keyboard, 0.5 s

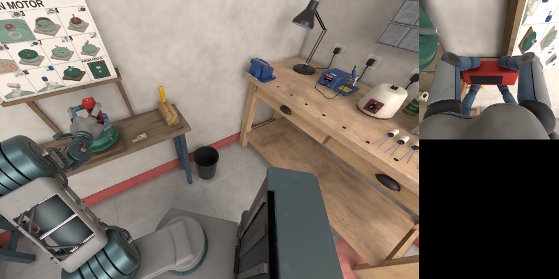R -512 450 576, -25 3 97, 68 -71 20, 57, tips 0 -38 156, 39 0 157, 0 39 157, -40 0 157. Base. Head -78 48. Camera 701, 0 74 67, 100 0 0

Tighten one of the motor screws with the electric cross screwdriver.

> a5 f8 w3 x14
